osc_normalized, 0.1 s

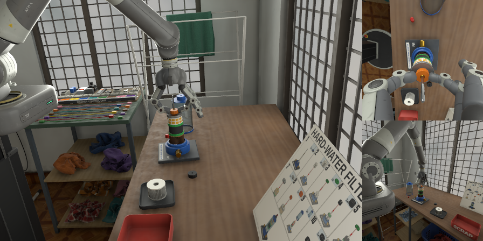R 574 236 1016, 1 0 -100, 98 20 1, 24, tips 0 -25 157, 30 95 176, 0 22 160, -30 96 176. Base. Camera 844 -839 1437, -21 90 -38, 98 19 -8

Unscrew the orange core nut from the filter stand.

[0.000, 0.000, 0.000, -0.001, -0.002, 0.334, 0.88, 0.000, 0.000, 0.000, 0.000, 0.000, 0.000, 0.000, 0.000, 0.000, 0.000, 0.000, 0.000, 0.000, 0.000, 0.000]
